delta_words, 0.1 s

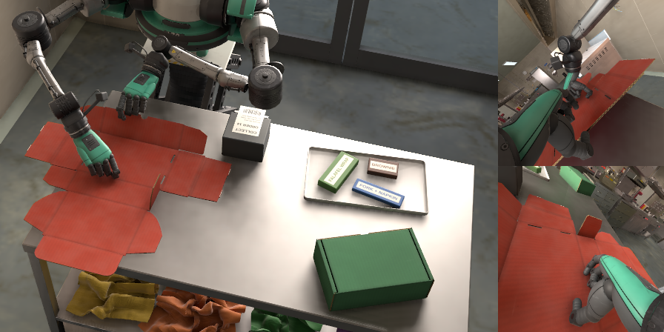R -319 1473 1339, 11 99 8, 67 -1 -74, 32, tips 15 15 108, 15 80 110, 6 44 75, -10 40 66, -21 39 59. L -268 1415 1494, -13 93 -36, 46 37 80, 31, tips 17 -16 108, 15 -80 111, 6 -43 74, -10 -40 66, -21 -39 60. Base. Camera 1474, 4 73 68, 100 -5 0

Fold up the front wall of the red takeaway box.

R down 12 away 4 tipaway 1 open 8t504493503i500500500m500500500r500500500l500500500 L right 4 down 2 away 11 tipaway 1 cw 1 close 3t501498501i500500500m500500500r500500500l500500500 B500500500
